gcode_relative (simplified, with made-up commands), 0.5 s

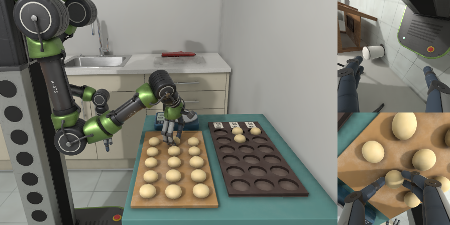R 451 -158 884, 0 0 -100, -60 -80 0, 33, tips 0 -26 145, 12 25 147, -12 25 147. L 147 129 713, 16 -63 -76, -19 74 -65, 126, tips 0 75 145, 12 -74 147, -12 -74 147. Base. Camera 383 -1051 1351, 5 93 -38, 100 -6 -2

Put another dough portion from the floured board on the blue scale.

T1 G91 G1 X3.3 Y14.6 Z31.4 A0.0 B0.0 C0.0 S16.9
T1 M100 (index) 0.0 -1.0 0.3
